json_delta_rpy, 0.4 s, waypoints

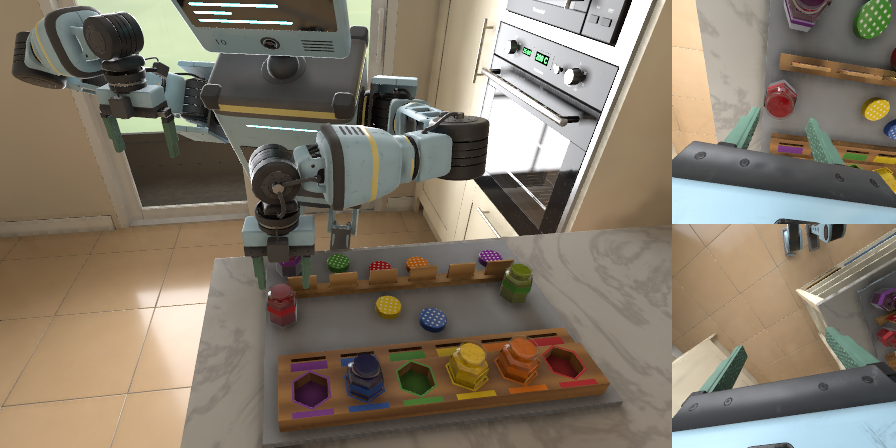R 360 -223 254, 0 0 -100, 0 100 0, 110. L 534 108 114, 1 0 -100, -23 97 0, 65. Base. Camera 1033 298 608, -80 -16 -58, -19 98 0

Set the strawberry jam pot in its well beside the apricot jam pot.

{"right": {"position": {"x": 0.0, "y": 0.4, "z": 0.2}}, "left": {"position": {"x": -6.6, "y": -8.7, "z": -2.6}, "rotation": {"roll": -0.2, "pitch": 0.2, "yaw": 0.0}}, "base": {"forward": -0.1, "left": 0.1, "turn_left": 0.0}}
